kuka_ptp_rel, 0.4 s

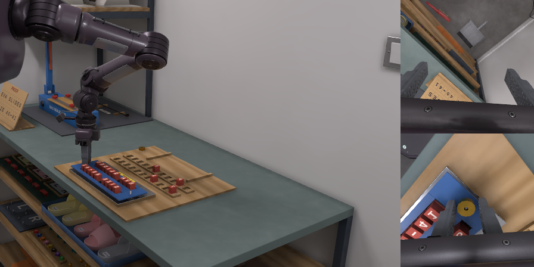R joints 56 64 -97 117 -61 -30 -140, 304 -245 46, 0 0 -100, 99 11 0, 31. L joints -28 130 30 112 -72 30 137, 443 320 364, 0 0 -100, 0 100 0, 110. Torso joints 886. Base. Camera -1256 -801 683, 95 10 -31, 13 -99 5

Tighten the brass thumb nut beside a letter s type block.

R: PTP_REL {A1 -0.06, A2 0.03, A3 0.01, A4 0.05, A5 0.01, A6 -0.04, A7 0.00}
R: GRIP(0.4)
